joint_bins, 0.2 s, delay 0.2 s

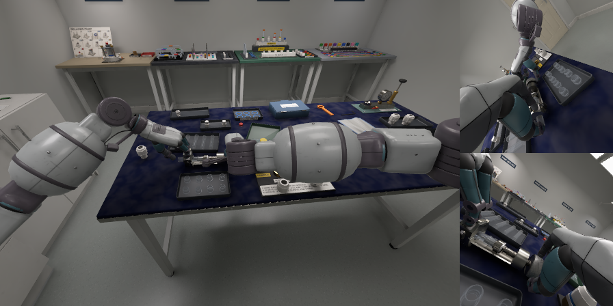R joints 117 36 -101 115 19 -77 95, 784 -26 32, 34 -1 -94, 94 -2 34, 29, tips 21 25 153, 21 95 154, 9 54 84. L joints 80 45 -37 99 90 -72 -59, 770 179 60, 27 -12 -95, -1 99 -13, 17, tips 21 -32 153, 23 -84 155, 9 -55 93. Torso joints 306. Base. Head -1 40. Camera 252 -4 506, 76 -2 -64, -2 -100 0

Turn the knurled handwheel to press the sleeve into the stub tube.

126 128 127 130 117 125 132 27 129 137 124 130 118 124 128 128 127 128 128 128 128 128 128 128 29 128 128 128 128 128 128 128 128 128 128 128 128 128 128 128
